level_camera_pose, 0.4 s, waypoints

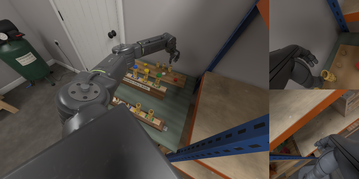R 365 490 -213, -63 48 61, 74 62 28, 81, tips 13 -10 103, 18 89 104, 3 90 105, -11 90 102, -24 88 86. L 276 469 612, 0 100 -1, -84 0 -54, 33, tips 13 -17 105, 20 -62 106, 5 -62 105, -8 -34 55, -18 -33 50. Base. Head 53 53. Camera 594, 0 80 60, 100 0 0
R591622197437548561574562528081t500500500i500500500m500500500r500500500l500500500 L569617403500600499416500446033t500500500i500500500m500500500r500500500l500500500 B500500500 E500500

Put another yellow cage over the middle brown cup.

L569631404500600500417500444032m500501500r500500499
